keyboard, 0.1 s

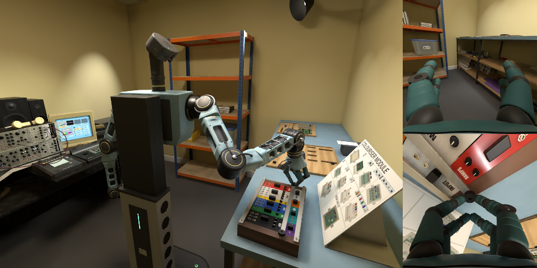R 425 471 826, 23 97 11, -41 0 91, 14, tips 18 -15 131, 19 16 131, -19 7 128, -19 -6 128. L -365 669 1218, 85 -10 51, 51 -4 -86, 112, tips 19 66 131, 19 -66 131, -19 -66 131, -19 66 131. Base. Camera 1401, -1 28 96, 100 2 0

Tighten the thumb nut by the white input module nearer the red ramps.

R> a1 s3 e11 x14
